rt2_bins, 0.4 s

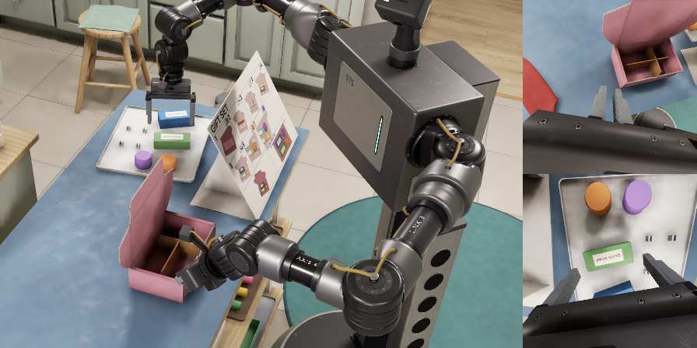R 399 -572 89, 8 18 -98, 93 -36 1, 110. L 604 104 177, 25 -59 -77, -92 -39 0, 13. Base. Camera 1001 1154 1365, -37 -69 -62, -91 42 7

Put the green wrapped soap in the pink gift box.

0 126 127 127 128 128 128 0 128 128 128 128 128 128 225 128 128 128
